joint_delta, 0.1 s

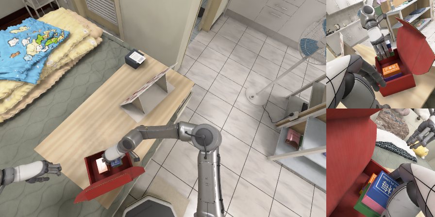R joints 98 53 -113 98 -34 27 118, 569 -35 228, 0 3 -100, 8 100 3, 47, tips 13 18 134, 25 81 136, 7 81 135, -11 81 131. L joints 70 68 -57 93 130 -73 -44, 611 244 303, -20 -13 -97, -11 99 -11, 35, tips 14 -25 134, 25 -76 136, 7 -77 135, -10 -44 71. Torso joints 631. Base. Camera 397 -134 1140, 33 -28 -90, -45 -88 11

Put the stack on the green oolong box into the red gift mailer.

R498499500500499498499485t500518497i499491499m500495499r500498500 L500500500500500500500499t500500500m500500500r500500500 B500500500
